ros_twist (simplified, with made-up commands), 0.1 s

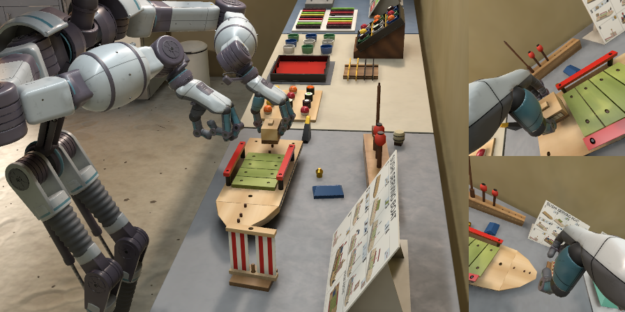R 584 -224 286, 2 0 -100, 100 -8 2, 16, tips 24 32 133, 26 84 135, 9 54 93. L 600 188 140, 1 0 -100, -100 -9 -1, 46, tips 21 -21 153, 34 -88 154, 9 -87 154. Base. Camera 1179 -1624 1000, -33 83 -45, 94 34 -6

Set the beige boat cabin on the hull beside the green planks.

right_twist: {linear: {x: 0.000, y: 0.000, z: 0.000}, angular: {x: 0.00, y: 0.00, z: 0.00}}
right_gripper: {position: 0.016}
right_thumb: {thumb_x: 0.000, thumb_y: 0.000, thumb_z: 0.000}
right_index: {index_x: 0.000, index_y: 0.000, index_z: 0.000}
right_middle: {middle_x: 0.000, middle_y: 0.000, middle_z: 0.000}
left_twist: {linear: {x: -0.005, y: 0.004, z: -0.052}, angular: {x: 0.00, y: 0.00, z: 0.00}}
left_gripper: {position: 0.032}
left_thumb: {thumb_x: 0.000, thumb_y: 0.000, thumb_z: 0.000}
left_index: {index_x: 0.000, index_y: 0.000, index_z: 0.000}
left_middle: {middle_x: 0.000, middle_y: 0.000, middle_z: 0.000}
cmd_vel: {linear: {x: 0.000, y: 0.000}, angular: {z: 0.00}}
